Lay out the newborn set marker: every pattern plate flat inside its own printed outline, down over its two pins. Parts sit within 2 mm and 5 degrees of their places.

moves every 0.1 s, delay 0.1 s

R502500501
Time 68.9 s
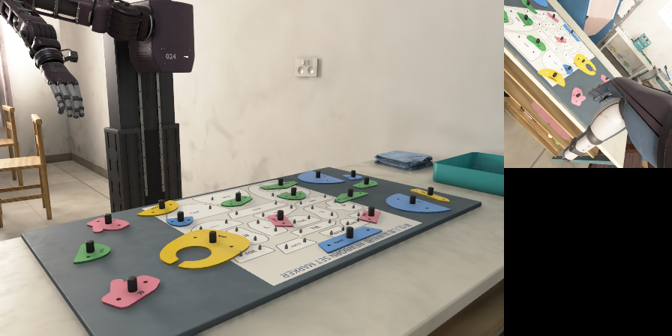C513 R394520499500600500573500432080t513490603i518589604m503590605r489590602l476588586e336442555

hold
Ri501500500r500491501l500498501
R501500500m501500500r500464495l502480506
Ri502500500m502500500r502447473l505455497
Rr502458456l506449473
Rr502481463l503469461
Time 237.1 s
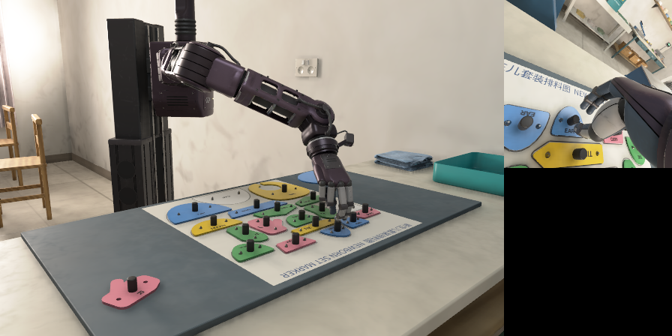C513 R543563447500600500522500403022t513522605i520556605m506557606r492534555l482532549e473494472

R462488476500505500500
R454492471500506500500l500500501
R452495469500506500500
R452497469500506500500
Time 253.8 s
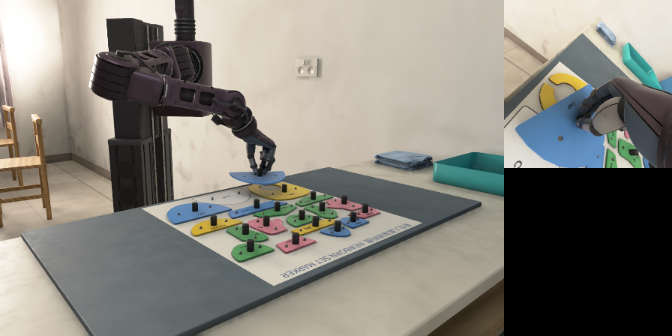C513 R504559513500600500580500560007t513530605i520548605m505550606r491534551l482534546e428499472

R466503492500479501500e468506512
R465507494500479501500
R466511495500480500500
R475516497500485500500
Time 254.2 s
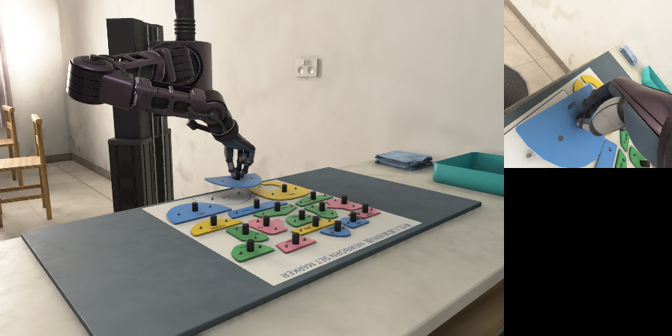C513 R489562510500600500559500581007t513530605i520548605m505550606r491534551l482534546e415501477

R485518499500491501500
R494513500499496501500
hold
hold
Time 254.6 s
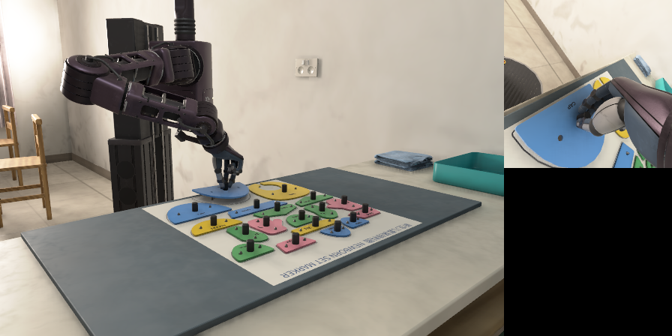C513 R485567509500600499552501585007t513530605i520548605m505550606r491534551l482534546e414501477

hold
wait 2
R503500501
hold
hold
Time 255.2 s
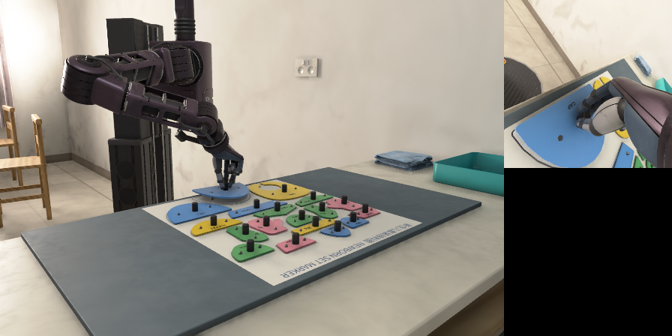C513 R485567509500600499552501585007t513530605i520548605m505550606r491534551l482534546e414501477

hold
R499502500500500496500
R497503500499499493500
R497505500
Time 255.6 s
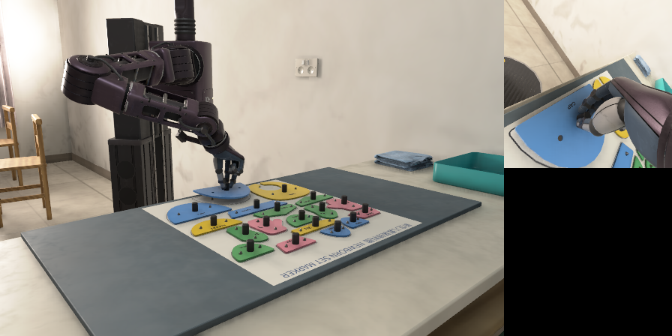C513 R485568509502600499552500585007t513530605i520548605m505550606r491534551l482534546e414501477

R499506501
R501507501500500500500
R501507501e505496497
Re503494497
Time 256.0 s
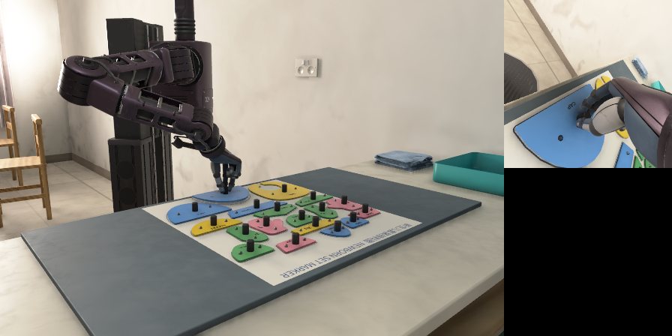C513 R485571509506600499552498586007t513530605i520548605m505550606r491534551l482534546e413501478

R501501501
hold
hold
Rt499505499i499498499m500496498
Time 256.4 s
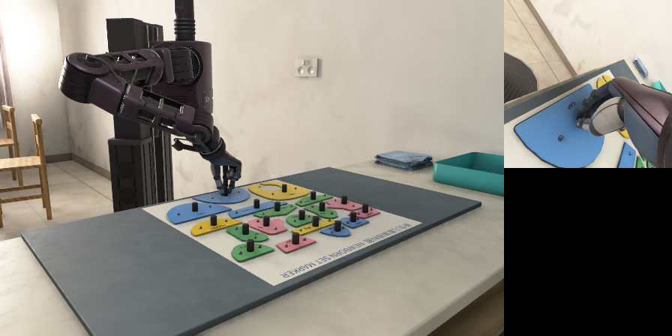C513 R485571509506600499552498586008t513529605i520548605m505550606r491534551l482534546e414500477

R501500501t500502500i500499500m500499500
Rt500499500i500501500m500501500
Rt500497500i500503500m500503500
Rt500495500i500505500m500505500
R501498501t500493499i500508500m500507499r500500502l500500501
R500488501t500495499i500506500m500504499l500499503
R500477501i500504500m500502500l500499503
